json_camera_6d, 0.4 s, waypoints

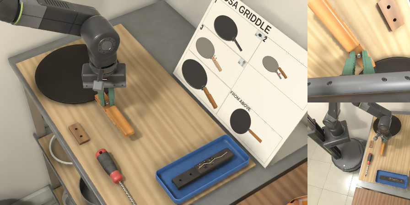R -128 -5 1281, -1 68 73, -100 2 -3, 14. Camera 996, 0 -68 -73
{"arm": {"position": [-0.128, -0.005, 1.281], "rotation": [0.031, 0.735, -0.678, -1.000, 0.019, -0.025], "gripper": 0.014}}

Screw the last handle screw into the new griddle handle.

{"arm": {"position": [-0.129, -0.010, 1.276], "rotation": [0.222, 0.716, -0.662, -0.975, 0.164, -0.150], "gripper": 0.014}}
